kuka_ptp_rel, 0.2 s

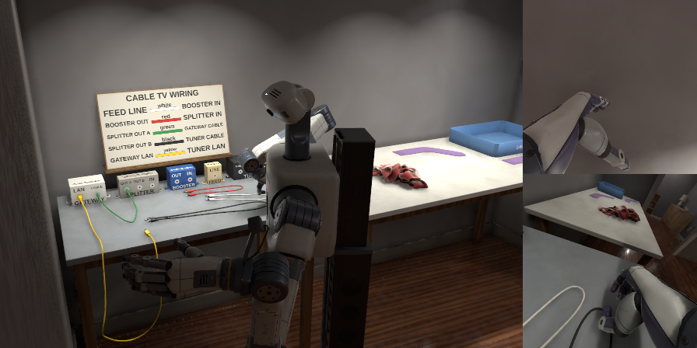R joints 69 125 -98 138 -115 102 10, 99 -555 44, 8 -30 -95, -97 -23 0, 15, tips 18 26 106, 17 68 108, 6 43 74, -10 40 66, -21 39 60. L joints 19 36 71 124 78 -90 69, 370 502 385, 75 -66 1, -66 -75 -9, 96, tips 15 12 123, 21 -106 124, 4 -106 125, -13 -107 122, -28 -104 102. Torso joints 588. Base. Camera 201 1313 849, -4 -93 -36, -100 4 0

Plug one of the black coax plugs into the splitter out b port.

R: PTP_REL {A1 -3.71, A2 -3.90, A3 4.18, A4 -0.85, A5 2.76, A6 0.05, A7 2.59}
R: GRIP(30.4)
R: SET_thumb({thumb_x -2.2, thumb_y -14.5, thumb_z 7.1})
R: SET_index({index_x -2.4, index_y 17.0, index_z 9.1})
L: PTP_REL {A1 0.01, A2 0.01, A3 -0.15, A4 0.01, A5 -0.10, A6 0.07, A7 0.03}
